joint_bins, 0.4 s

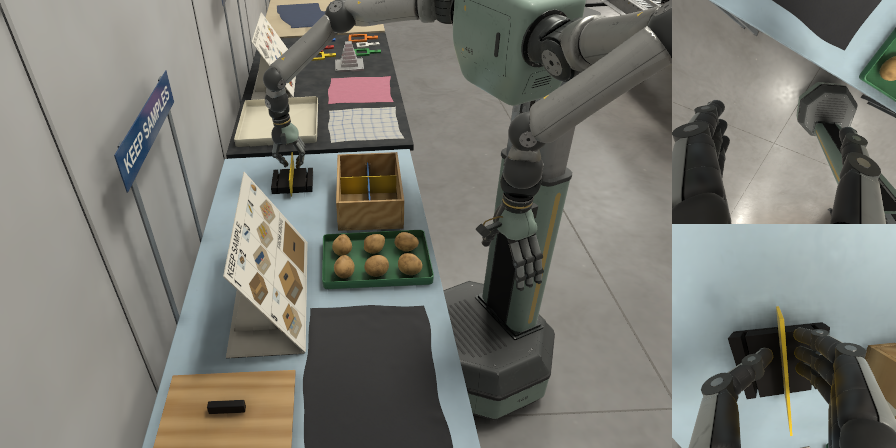R joints 80 47 -118 59 -60 16 -51, 541 -465 63, -10 5 -99, -92 38 11, 25, tips 0 -22 145, 23 20 147, 0 20 147, -23 21 147. L joints -20 120 -10 128 -48 4 -138, 348 438 230, 0 0 -100, 0 -100 0, 126, tips 0 76 145, 23 -74 147, 0 -74 147, -23 -74 147. Torso joints 887. Base. Camera 1027 1154 1052, -29 -74 -60, -91 40 -5

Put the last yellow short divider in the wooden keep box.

128 128 128 128 128 128 128 37 128 131 128 128 124 128 128 125 128 128 125 128 128 128 128 128 128 128 128 255 128 128 128 128 128 128 128 128 128 128 128 128 128 128 128 128
